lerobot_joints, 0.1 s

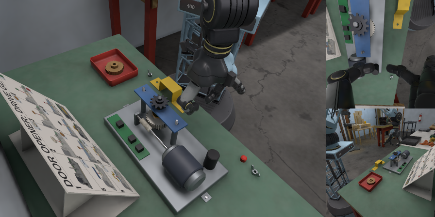R joints 14 38 44 100 -31 56 -113, 702 198 184, 0 0 -100, -90 43 0, 28, tips 0 -27 158, 30 122 160, 0 24 160, -30 124 157. Torso joints 496. Camera 1167 286 676, -61 -26 -75, -46 89 7
{"j1.pos": 14.3, "j2.pos": 37.8, "j3.pos": 44.1, "j4.pos": 99.5, "j5.pos": -31.4, "j6.pos": 55.6, "j7.pos": -112.5, "grip.pos": 18, "thumb_x.pos": 0.0, "thumb_y.pos": -27.0, "thumb_z.pos": 158.2, "index_x.pos": 30.3, "index_y.pos": 121.8, "index_z.pos": 159.6, "middle_x.pos": 0.0, "middle_y.pos": 24.2, "middle_z.pos": 160.2, "ring_x.pos": -30.3, "ring_y.pos": 124.4, "ring_z.pos": 157.1, "t1.pos": 495.9}

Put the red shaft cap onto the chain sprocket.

{"j1.pos": 8.7, "j2.pos": 40.5, "j3.pos": 42.4, "j4.pos": 98.9, "j5.pos": -33.2, "j6.pos": 53.6, "j7.pos": -107.6, "grip.pos": 18, "thumb_x.pos": 0.0, "thumb_y.pos": -27.6, "thumb_z.pos": 158.3, "index_x.pos": 30.3, "index_y.pos": 125.9, "index_z.pos": 155.6, "middle_x.pos": 0.0, "middle_y.pos": 24.4, "middle_z.pos": 160.1, "ring_x.pos": -30.3, "ring_y.pos": 124.3, "ring_z.pos": 157.3, "t1.pos": 495.8}
